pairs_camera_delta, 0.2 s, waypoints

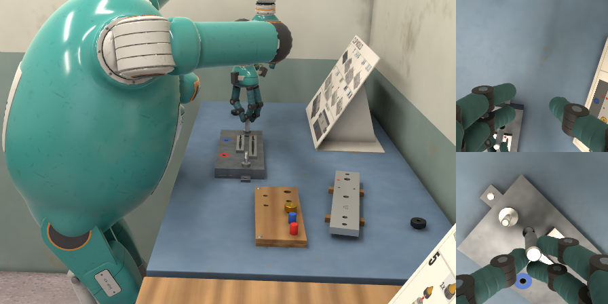R 50 -99 1593, 5 95 32, 69 20 -69, 1, tips 0 -11 145, 12 12 147, -12 2 144. L 108 -266 1709, 0 94 35, 100 -2 6, 30, tips 0 24 145, 12 -22 147, -12 -22 147. Base. Camera 533, 2 -94 -34

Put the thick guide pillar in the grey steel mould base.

R: position x=-1 y=+5 z=+3 rotation rx=-0.1 ry=+0.1 rz=-0.2 grip=-1 thumb thumb_x=+0 thumb_y=+6 thumb_z=-2 index index_x=+0 index_y=-10 index_z=-4 middle middle_x=+0 middle_y=+0 middle_z=+0 | L: position x=+0 y=+0 z=+0 grip=+1 thumb thumb_x=+0 thumb_y=+0 thumb_z=+1 index index_x=+0 index_y=-1 index_z=+0 middle middle_x=+0 middle_y=-1 middle_z=+0 | base forward=+0 left=+0 turn_left=+0.0
